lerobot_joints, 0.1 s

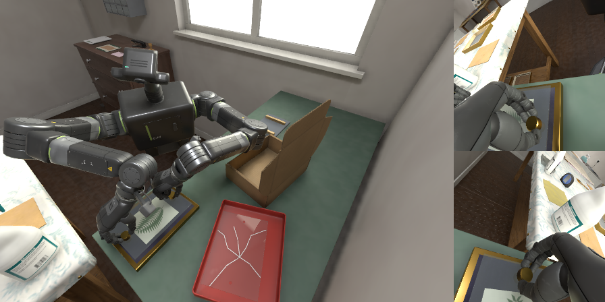R joints 142 24 -118 91 96 -106 134, 569 -200 32, 0 0 -100, 18 -98 0, 17, tips 15 31 124, 24 62 125, 6 62 125, -10 42 57, -22 41 52. L joints 110 15 -72 82 119 -85 -48, 483 -46 31, -1 0 -100, 48 88 0, 17, tips 16 -30 124, 24 -62 125, 6 -62 125, -10 -42 56, -22 -41 51. Torso joints 107. Base. Camera 934 -32 605, -67 28 -68, 40 92 -1
{"right_j1.pos": 142.3, "right_j2.pos": 23.5, "right_j3.pos": -118.1, "right_j4.pos": 90.6, "right_j5.pos": 96.1, "right_j6.pos": -105.6, "right_j7.pos": 134.1, "right_grip.pos": 17, "right_thumb_x.pos": 14.9, "right_thumb_y.pos": 30.6, "right_thumb_z.pos": 124.4, "right_index_x.pos": 23.9, "right_index_y.pos": 62.1, "right_index_z.pos": 124.8, "right_middle_x.pos": 5.5, "right_middle_y.pos": 62.3, "right_middle_z.pos": 125.4, "right_ring_x.pos": -10.0, "right_ring_y.pos": 41.8, "right_ring_z.pos": 56.8, "right_little_x.pos": -21.8, "right_little_y.pos": 41.1, "right_little_z.pos": 51.7, "left_j1.pos": 110.2, "left_j2.pos": 15.4, "left_j3.pos": -71.9, "left_j4.pos": 81.5, "left_j5.pos": 118.8, "left_j6.pos": -85.3, "left_j7.pos": -48.2, "left_grip.pos": 17, "left_thumb_x.pos": 15.5, "left_thumb_y.pos": -30.5, "left_thumb_z.pos": 124.0, "left_index_x.pos": 23.7, "left_index_y.pos": -62.4, "left_index_z.pos": 125.1, "left_middle_x.pos": 5.7, "left_middle_y.pos": -61.9, "left_middle_z.pos": 124.9, "left_ring_x.pos": -10.0, "left_ring_y.pos": -41.7, "left_ring_z.pos": 56.5, "left_little_x.pos": -21.5, "left_little_y.pos": -40.9, "left_little_z.pos": 51.4, "t1.pos": 107.2, "forward.pos": 0.0, "left.pos": 0.0, "turn_left.pos": 0.0}

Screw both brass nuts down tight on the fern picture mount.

{"right_j1.pos": 142.6, "right_j2.pos": 21.6, "right_j3.pos": -119.7, "right_j4.pos": 87.5, "right_j5.pos": 99.7, "right_j6.pos": -106.8, "right_j7.pos": 137.6, "right_grip.pos": 2, "right_thumb_x.pos": 16.8, "right_thumb_y.pos": 47.5, "right_thumb_z.pos": 119.4, "right_index_x.pos": 22.5, "right_index_y.pos": 54.7, "right_index_z.pos": 122.4, "right_middle_x.pos": 5.5, "right_middle_y.pos": 54.6, "right_middle_z.pos": 122.4, "right_ring_x.pos": -10.0, "right_ring_y.pos": 42.0, "right_ring_z.pos": 56.6, "right_little_x.pos": -21.6, "right_little_y.pos": 41.6, "right_little_z.pos": 51.2, "left_j1.pos": 109.9, "left_j2.pos": 13.4, "left_j3.pos": -71.3, "left_j4.pos": 78.2, "left_j5.pos": 120.6, "left_j6.pos": -89.3, "left_j7.pos": -54.8, "left_grip.pos": 2, "left_thumb_x.pos": 16.6, "left_thumb_y.pos": -45.5, "left_thumb_z.pos": 119.2, "left_index_x.pos": 21.8, "left_index_y.pos": -53.0, "left_index_z.pos": 122.4, "left_middle_x.pos": 5.6, "left_middle_y.pos": -54.3, "left_middle_z.pos": 121.8, "left_ring_x.pos": -10.0, "left_ring_y.pos": -41.7, "left_ring_z.pos": 56.2, "left_little_x.pos": -21.3, "left_little_y.pos": -41.2, "left_little_z.pos": 51.0, "t1.pos": 107.2, "forward.pos": 0.0, "left.pos": 0.0, "turn_left.pos": 0.0}
